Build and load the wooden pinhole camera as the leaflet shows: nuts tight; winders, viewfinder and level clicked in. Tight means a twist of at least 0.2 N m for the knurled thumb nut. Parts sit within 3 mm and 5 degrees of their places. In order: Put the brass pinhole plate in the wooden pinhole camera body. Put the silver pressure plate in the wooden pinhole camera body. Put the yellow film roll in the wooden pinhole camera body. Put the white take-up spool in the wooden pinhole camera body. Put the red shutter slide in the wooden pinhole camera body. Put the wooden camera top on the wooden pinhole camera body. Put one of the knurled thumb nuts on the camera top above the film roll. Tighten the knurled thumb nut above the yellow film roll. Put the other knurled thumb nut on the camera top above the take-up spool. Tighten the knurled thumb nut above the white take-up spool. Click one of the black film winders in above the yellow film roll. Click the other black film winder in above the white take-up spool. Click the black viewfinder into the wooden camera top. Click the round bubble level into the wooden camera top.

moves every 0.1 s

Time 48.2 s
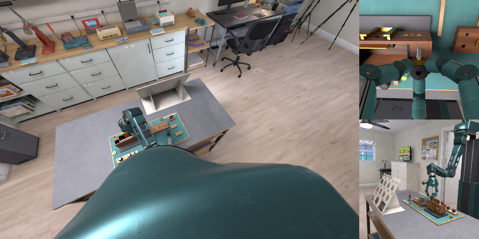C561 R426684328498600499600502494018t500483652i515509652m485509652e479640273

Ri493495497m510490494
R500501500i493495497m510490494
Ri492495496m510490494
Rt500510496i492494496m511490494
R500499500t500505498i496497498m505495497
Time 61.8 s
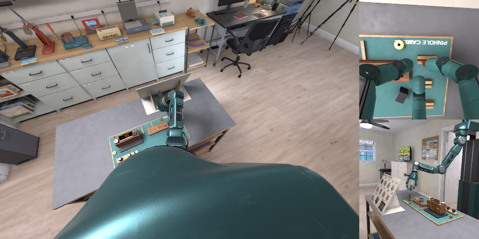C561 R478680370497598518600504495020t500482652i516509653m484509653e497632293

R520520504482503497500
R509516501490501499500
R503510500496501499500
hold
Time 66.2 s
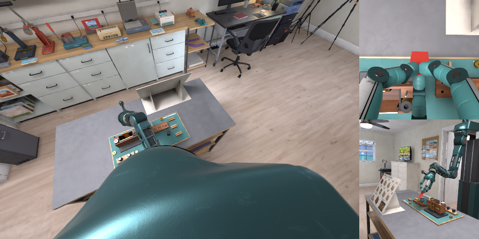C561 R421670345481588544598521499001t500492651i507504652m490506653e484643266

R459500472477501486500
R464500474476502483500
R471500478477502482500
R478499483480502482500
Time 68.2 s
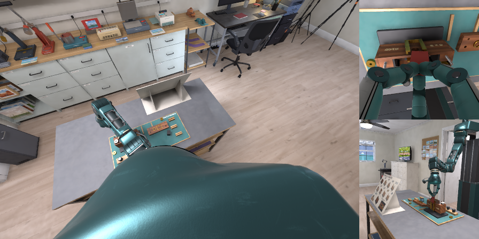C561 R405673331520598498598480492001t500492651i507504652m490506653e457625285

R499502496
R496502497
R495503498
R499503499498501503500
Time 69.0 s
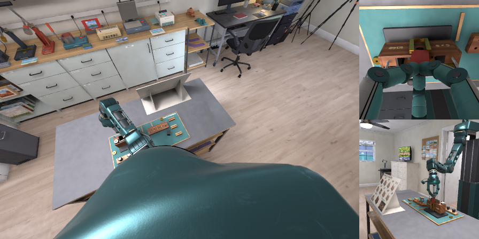C561 R406675330509599491599490492001t500492651i506504652m490506653e460627285

R504504502498500507500
R504504502499499506500
R503503501499499504500
hold
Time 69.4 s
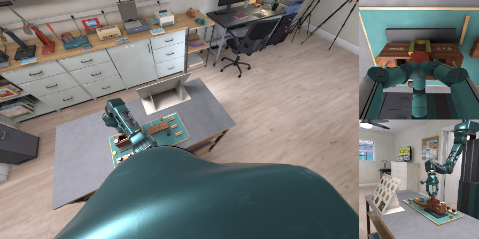C561 R407676331502599490600497493001t500492651i506504652m490506653e464629285

R500500501500500501500
hold
R500500500
R500504500
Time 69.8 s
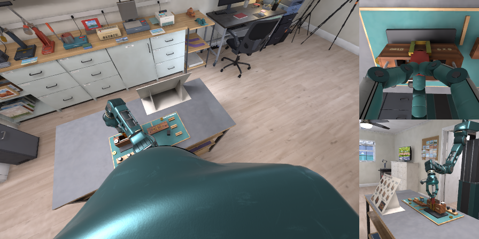C561 R407676331501599490600498493001t500492651i506504652m490506653e465629285

R500510500
R500514500
R500513500
R500508500
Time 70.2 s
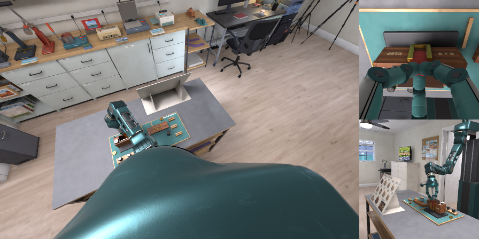C561 R407681331502599490600498493001t500492651i506504652m490506653e465630285

hold
R500501500
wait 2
Rt500505497i492495494m512493492
R500499500t500498499i499500498m505497496
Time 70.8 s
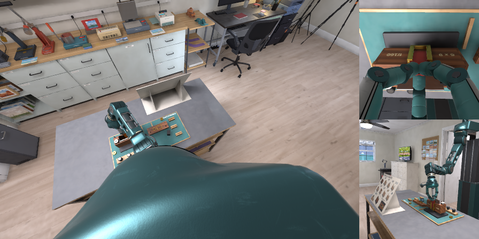C561 R407682331502599490600498493001t500492651i506504652m490506653e465630285

Rt500493501i506504500m497502499
Rt500491501i508505501m495503499
Rt500492502i509505502
Rt500496501i505503501m497502500
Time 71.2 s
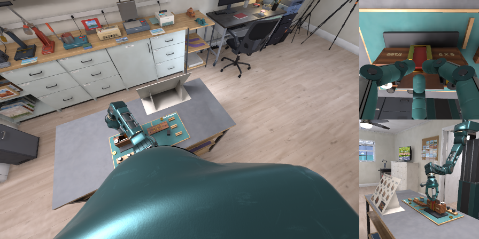C561 R407682331502599490600498493015t500484652i513508652m486508652e465630285

Rt500499500i501501500
hold
Rt500501500
R500499500
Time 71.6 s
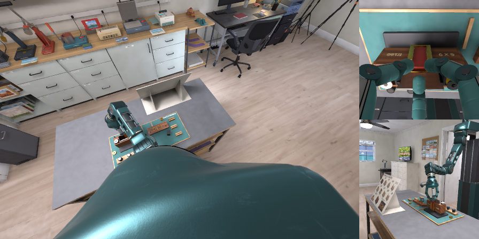C561 R407682331502599490600498493018t500483652i515509652m485509652e465630285

R501492500501500501500
R502483501503500502500t500498500i501501500m499501500
R508480504508500507500t500492500i506503500m494503500
R516482508515500513500t500487500i511506500m489506500
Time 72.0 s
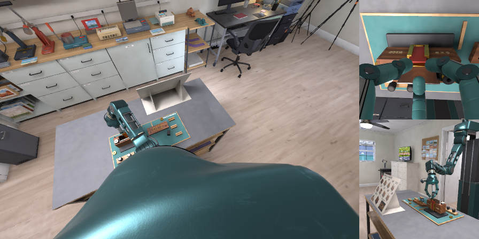C561 R409675333495600498600505493025t500479652i518510652m482510652e467632283

R526486512521501516500t500484500i515508500m486508500
R533489515523501516500t500483500i516509500m484509500
R540492518524501513500t500482500i517510500m484510500
R545495520523502510500t500482500i517510500m483510500
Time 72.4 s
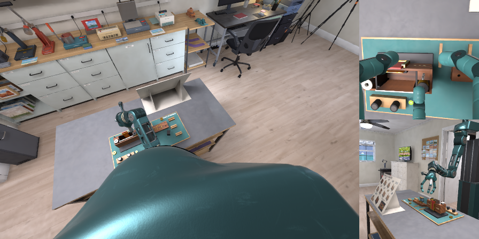C561 R422671340474592530596528497067t500457653i536521652m464521652e482642270

R548499521518502504500t500483500i516509500m484509500
R549503520512502499500
R548510518503502494500
R546518515495502491500
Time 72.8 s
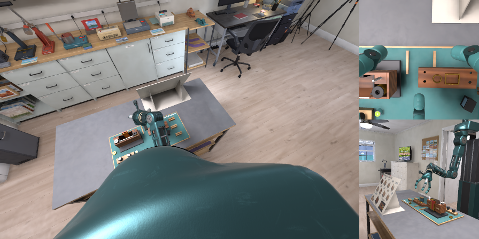C561 R442673349477588541597526498096t500443653i549528652m451528652e491645263

R541527513489501489500
R535536511484501488500
R526541508483501490500
R518543505485500493500
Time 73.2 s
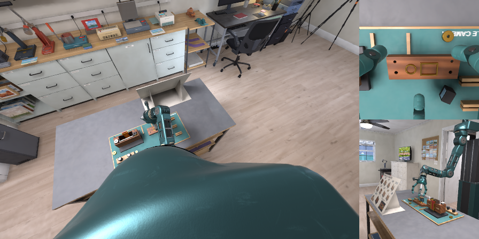C561 R455688352491597522599511493097t500443653i549528652m451528652e491642273

R510537502489500495500
R504526500494500497500
R501514500
hold
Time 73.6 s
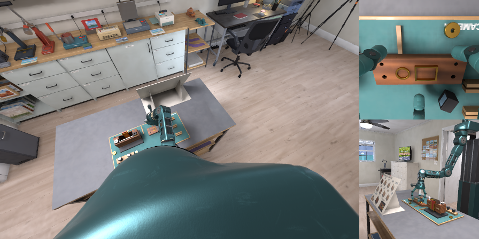C561 R457698352494599514600507493097t500443653i549528652m451528652e491640278

R500501500500500500500
hold
hold
R500505499
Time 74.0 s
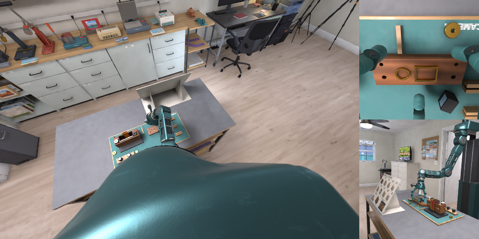C561 R457698352494599514600507493097t500443653i549528652m451528652e491640278

R501513497500500501500
R501518498
R501517500t500501500i499499500m501499500
R500512502t500505500i495497500m505497500
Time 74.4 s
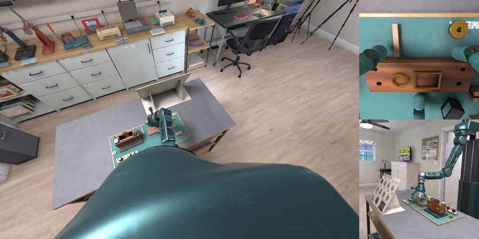C561 R458705352493599514599508493096t500444653i549528652m451528652e491640278

hold
R499502500t500505500i495497500m505497500
Rt500505500i496497500m505497500
Ri496497500
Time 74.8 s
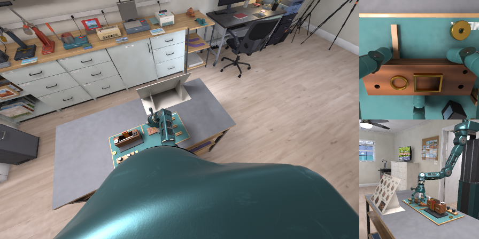C561 R457706352493599514599508493083t500450653i543525652m457525652e491640278

Rt500505500i496498500m504497500
Rt500505500i496498500m504498500
Rt500505500i496498500m500500501
Rt500505500i496498500
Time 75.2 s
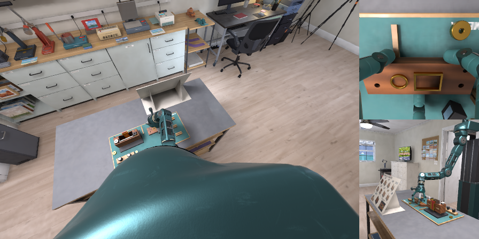C561 R457706352493599514599508493076t500455653i539523652m458524653e491640278

Rt500505500i501500500
Rt500506500
Rt500504499i495497499m506497499
Rt500508498i486492497m515492497
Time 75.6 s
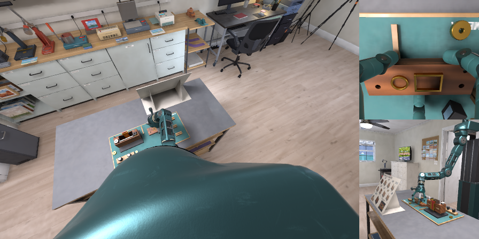C561 R457706352493599514599508493072t500459653i537522652m458524653e491640278

Rt500513496i479488494m522487494
Rt500514496i482490495m523487494
Ri485491495m522487494
Ri488493496
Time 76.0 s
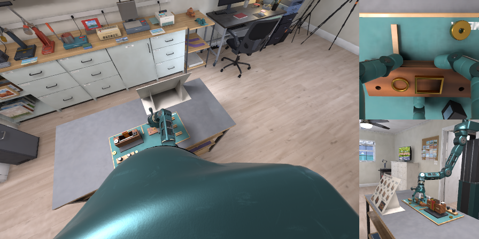C561 R457706352493599514599508493061t500466651i527516650m456525653e491640278

Ri490494497
R500496500
R500490500
R501490500
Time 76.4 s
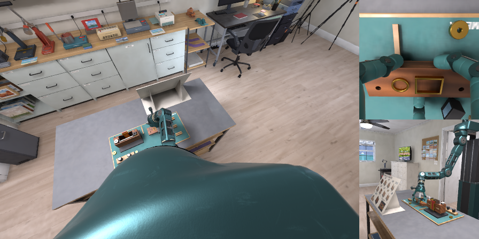C561 R457703352493599514599508493060t500467651i527516650m456525653e491640278

hold
R500499500
hold
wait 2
R500488500501500500500
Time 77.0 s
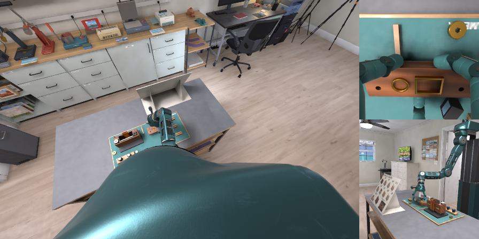C561 R457703352493599514599508493060t500467651i527516650m456525653e491640278

R499476499503500501500
R495463498506500502500
R490456496509500504500
R484453494513500506500
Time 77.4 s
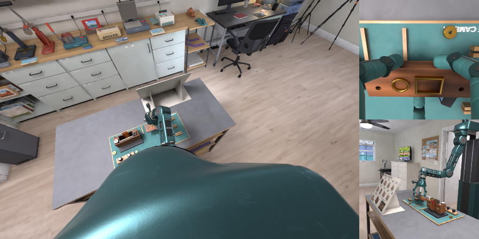C561 R455689351490597522599511494060t500467651i527516650m456525653e491642273

R478455492515499507500
R469460489514499508500
R463466487512499509500
R458476484508498508500
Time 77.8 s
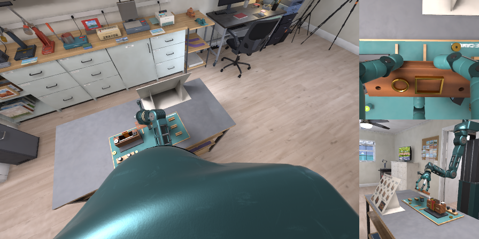C561 R443672348480589540597523498060t500467651i527516650m456525653e491645264

R455485481502498507500
R453494478494498503500
R452499477488498499500
R454504477483498493500
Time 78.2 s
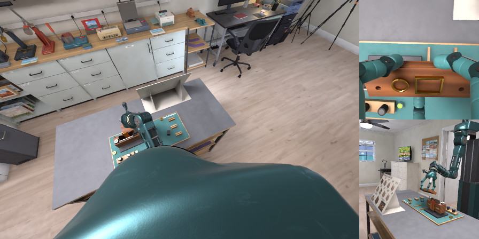C561 R424668339475590535596527499060t500467651i527516650m456525653e486644265

R458508477479498488500
R465510480478498485500
R474511484480499485500
R484512489485500488500
